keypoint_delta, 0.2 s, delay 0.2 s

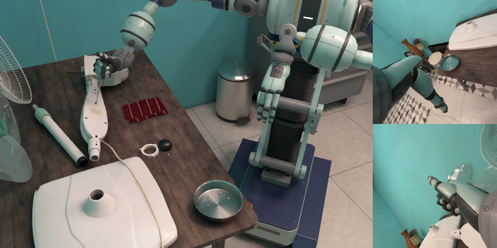R -267 732 1142, 34 0 -94, -87 -38 -32, 0, tips 68 94 80, 22 39 60, 5 38 58, -12 34 51. L 241 729 959, 0 100 0, 37 0 93, 96, tips 15 12 123, 21 -106 124, 4 -106 125, -13 -107 122. Camera 982, 0 64 77, 100 0 0

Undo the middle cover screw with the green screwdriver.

R493505500520503510521504506t496502500i500505497m500506495r499505496 L499500500499501499499501499
